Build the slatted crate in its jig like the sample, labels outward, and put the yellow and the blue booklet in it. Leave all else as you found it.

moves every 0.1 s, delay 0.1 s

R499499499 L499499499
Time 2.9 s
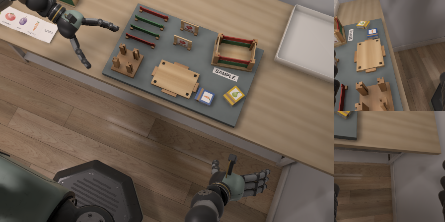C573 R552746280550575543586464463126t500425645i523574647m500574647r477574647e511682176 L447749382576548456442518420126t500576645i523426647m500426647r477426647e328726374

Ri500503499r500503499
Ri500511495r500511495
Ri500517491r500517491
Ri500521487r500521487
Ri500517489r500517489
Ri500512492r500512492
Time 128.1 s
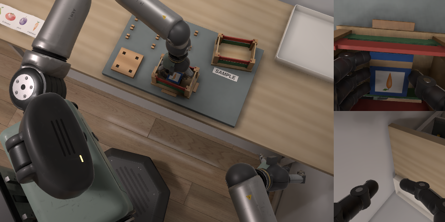C573 R592750281576561520436568536026t500477645i523602629m500521646r477602629e554668205 L509790376500600502592501460046t500533644i523469647m500469647r477469647e451682404

Li500499500m500499500r500499500
Lt500501500i500499500m500499500r500499500
Lt500502500i500497500m500497500r500497500
Lt500504500i500496500m500496500r500496500
Lt500503500i500497500m500497500r500497500
L499497500t500502500i500498500m500498500r500498500
L499488499
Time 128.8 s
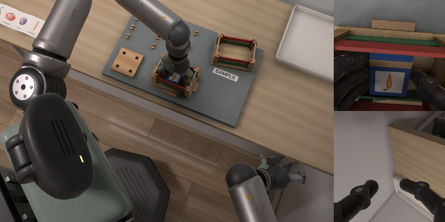C573 R592750281576561520436568536026t500477645i523602629m500521646r477602629e554668205 L509791376500600502592501460055t500537644i523465647m500465647r477465647e451682404

L499478500501500500500t500501500i500498500m500498500r500498500
L498470505503501498500t500505500i500495500m500495500r500495500
L496467511506501496500t500508500i500491500m500491500r500491500
L494465521510502494500t500511500i500489500m500489500r500489500
L492465531515503492500t500512501i500488500m500488500r500488500
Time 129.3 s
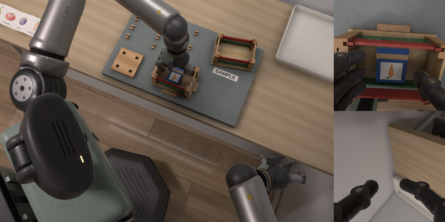C573 R592750281576561520436568536026t500477645i523602629m500521646r477602629e554668205 L508779379503600507591500460063t500541644i523460647m500460647r477460647e446676404

L491467536517503491500t500513501i500488500m500488500r500488500e473482501
L491469538518503490500t500513500i500488500m500488500r500488500e472485501
L491470538519503490500
L490472539520503490500
L491474539519502490500
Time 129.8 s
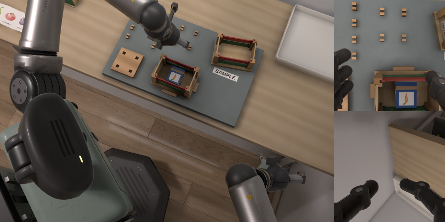C573 R592750281576561520436568536026t500477645i523602629m500521646r477602629e554668205 L504760399521591536589498454096t500557645i523443647m500443647r477443647e430668405

L491475539519502490500
L491478539520502491500e475507504
L492484536519502491500e477510504
L494494528515502493500
L495503519510501495500
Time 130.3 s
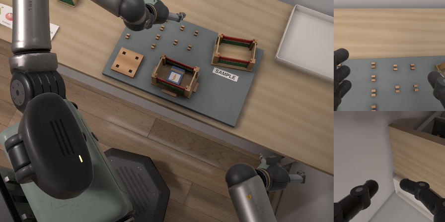C573 R592750281576561520436568536026t500477645i523602629m500521646r477602629e554668205 L501747421538567563586499449100t500560645i523442647m500442647r477442647e414671408

L497504509505500498500
hold
hold
hold
L499499499
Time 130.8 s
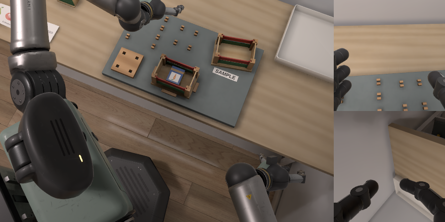C573 R592750281576561520436568536026t500477645i523602629m500521646r477602629e554668206 L500748426541560569585501448100t500560645i523442647m500442647r477442647e411675409

hold
hold
hold
hold
hold
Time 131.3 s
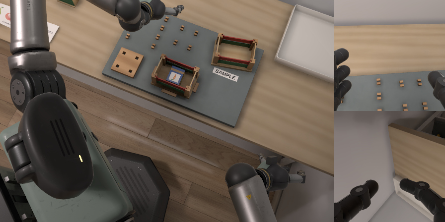C573 R592750281576561520436568536026t500477645i523602629m500521646r477602629e554668206 L499748426541560569585501448100t500560645i523442647m500442647r477442647e411676409

hold
hold
hold
hold
hold
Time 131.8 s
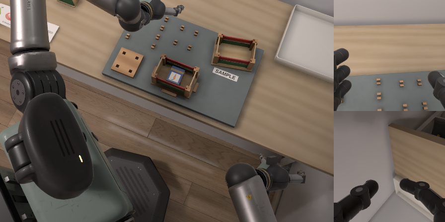C573 R592750281576561520436568536026t500477645i523602629m500521646r477602629e554668206 L499748426541560569585501448100t500560645i523442647m500442647r477442647e411676409

done
